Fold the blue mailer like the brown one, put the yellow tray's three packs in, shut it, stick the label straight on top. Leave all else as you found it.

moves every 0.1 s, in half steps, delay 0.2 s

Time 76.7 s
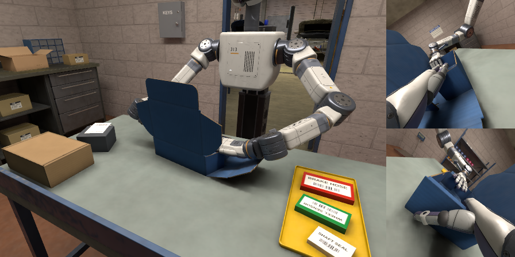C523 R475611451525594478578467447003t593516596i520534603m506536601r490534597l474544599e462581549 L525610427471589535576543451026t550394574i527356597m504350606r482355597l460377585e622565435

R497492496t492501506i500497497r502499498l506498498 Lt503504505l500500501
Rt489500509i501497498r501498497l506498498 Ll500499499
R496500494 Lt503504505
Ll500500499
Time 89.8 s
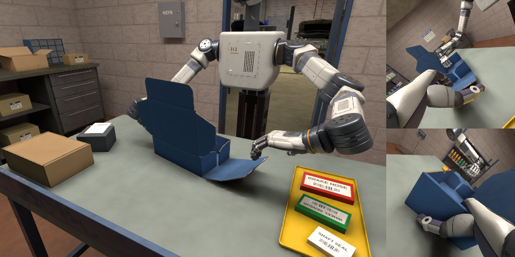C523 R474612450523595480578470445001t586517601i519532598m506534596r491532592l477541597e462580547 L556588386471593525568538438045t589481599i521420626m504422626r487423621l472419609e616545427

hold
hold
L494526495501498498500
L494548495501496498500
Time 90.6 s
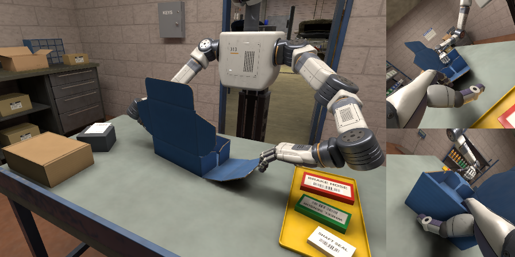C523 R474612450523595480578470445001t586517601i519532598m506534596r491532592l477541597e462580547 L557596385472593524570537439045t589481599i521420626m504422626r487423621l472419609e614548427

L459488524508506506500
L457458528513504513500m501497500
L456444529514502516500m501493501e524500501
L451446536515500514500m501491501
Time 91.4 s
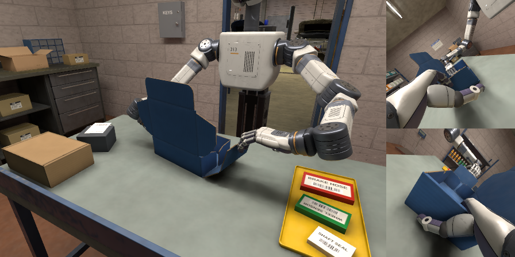C523 R474612450523595480578470445001t586517601i519532597m506534596r491532592l477541597e462581547 L541584399461585535563552443048t589481599i521420626m505415626r487423621l472419609e619553429

L430496554
L428502553
L434510545504500502500m500502500
L443512534506500505500i501500499m500502500
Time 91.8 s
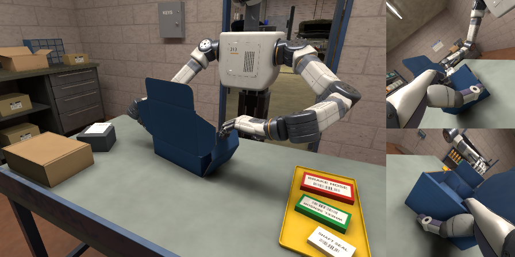C523 R474612450523595480578470445001t586517601i519532597m506534596r491532592l477541597e462581547 L529581410460585535563553443045t589481599i521421626m504422625r487423621l472419609e619554430

L449520526508500506500
L452528523507500508500
L457538519507500508500i500499500e477522511
L461546516508500506500i500497501e477520511
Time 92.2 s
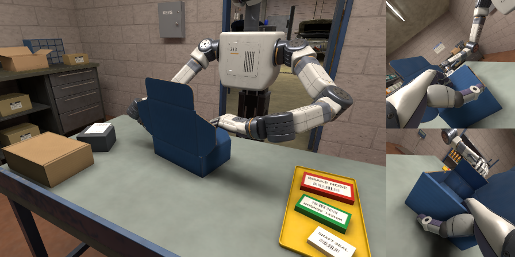C523 R474612450523595480578470445001t586517601i519532597m506534596r491532592l477541597e462581547 L519583418458582539560557445043t589481599i522422625m504424625r487423621l472419609e615558431

L466554510506500505500i499495501
L472560506504500504500i499499501
L481560502499500497500i500501500
L487554498492500489500t499500500
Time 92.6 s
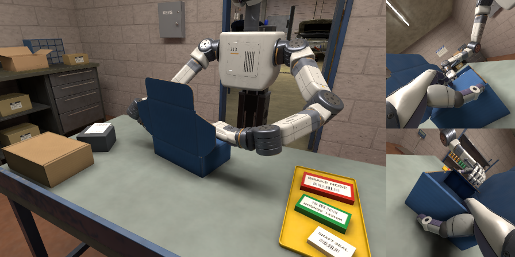C523 R474612450523595480578470445001t586517601i519532597m506534596r491532592l477541597e462581547 L513591422453577542557563447044t589481599i521419626m504425624r487423621l472419609e610563433

L490552497488498485500t498498500
L490552497486498484500t497496500i500501500
L490552497486498484500t498494498
L490548497488500485500t500492498
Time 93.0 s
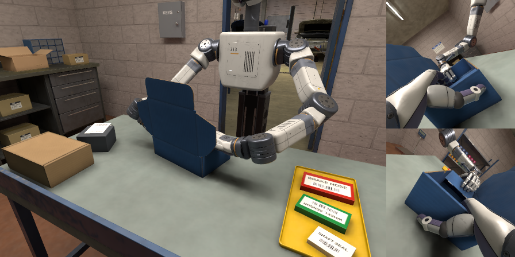C523 R474612450523595480578470445001t586517601i519532597m506534596r491532592l477541597e462581547 L512602422459583537561555444046t590483597i521421625m504423625r487423621l472419609e606565435

L493534496492498489500t501491499
L493518496
hold
Ri500500501l502501501
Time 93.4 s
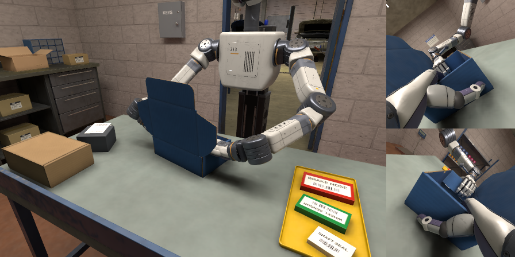C523 R474612450523595480578470445001t586517601i519532597m506534596r491532592l477541597e462581547 L512608422465588532565547440042t593479594i521421626m504423625r487423621l472419609e605565435

Ri500499501
L493508496500498500500t491505509i500510500m500509501r499509501l500514500
Rl502500500 Lt487507512i501512500m500508502r499515496l499515500
Lt487507512i501516497r499515496l500515500
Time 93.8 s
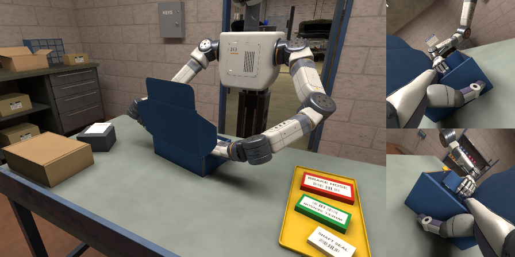C523 R474612450523595480578470446001t586517601i519532598m506534596r491532592l477541597e462581547 L512608422465588532565547440042t593479594i521421626m504423625r487423621l472420609e605565435

Ri500499498 Lt492502507i501516496m500504500r500515495l501514498
Lt501494499i501516495m500502500r501514494l503513497
Lt501490499i500515494r502514494l504513496
Ri500500499 Lt499486498i498514493r503513493l504512495
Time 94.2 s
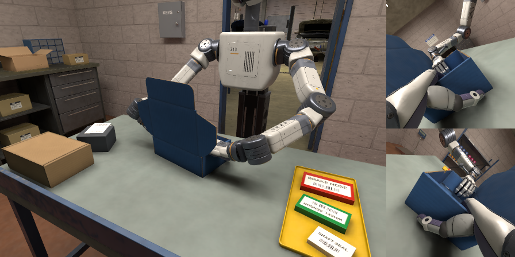C523 R474612450523595480578470446001t586517601i519532598m506534596r491532592l478541597e462581547 L511608422465588532565547440036t582488605i523442622m504431627r486442617l473442608e605565435

L494504495t499485498i497513492r502512492l505511494
Ri500499498
Lt506494495i498513492r502511491l505509494
Rl501500501 Lt502493498i499513491r503510492l505510493
